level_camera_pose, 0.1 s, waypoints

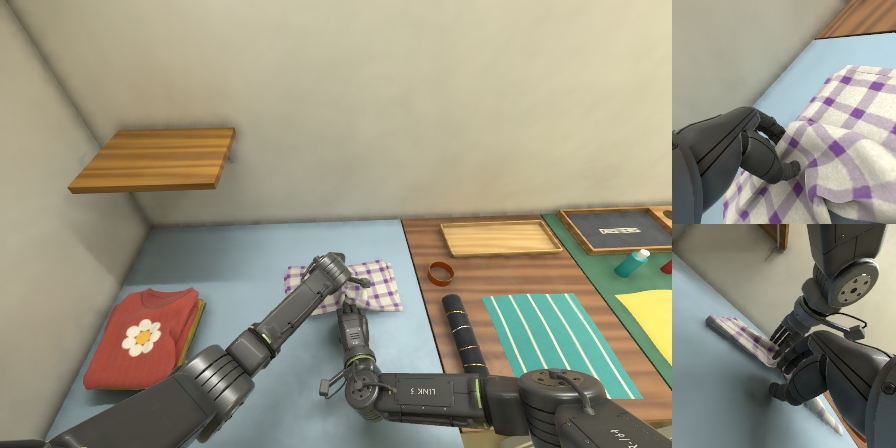R 16 686 336, -10 79 61, -12 -62 78, 21, tips 13 24 104, 18 57 105, 3 57 105, -11 58 102, -24 59 92. L 6 692 469, 0 100 6, -5 6 -100, 30, tips 13 -21 104, 17 -62 105, 3 -65 105, -10 -61 102, -24 -62 92. Base. Camera 706, 0 72 70, 100 0 0
R504671334490579561488438578021t500500500i500500500m500500500r500500500l500500500 L501673367500600506495506400030t500500500i500500500m500500500r500500500l500500500 B500500500

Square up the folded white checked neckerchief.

R504672334490578562488438577025t499495501 L501673367500600506495506400057t499519501i500485500m500488500r500484500l500485499
